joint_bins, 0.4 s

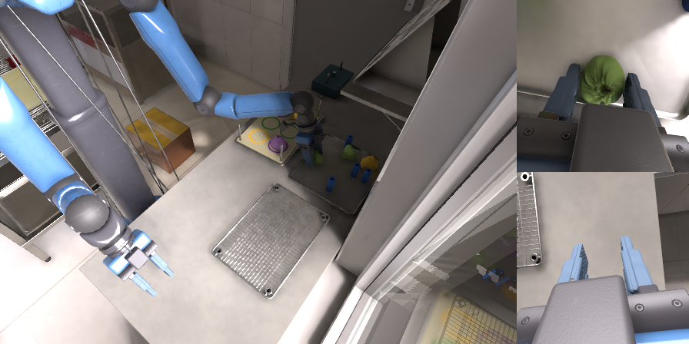R joints 7 -2 131 4 -94 -5, 501 -248 146, 57 1 -82, 0 -100 -1, 42. L joints 22 17 89 7 -87 -21, 581 383 24, 34 0 -94, 0 -100 0, 54. Torso joints 736. Base. Camera 821 -302 848, -35 50 -79, 82 57 -1

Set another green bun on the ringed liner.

128 128 128 128 128 128 114 131 126 141 129 117 126 138 128 128 128 128
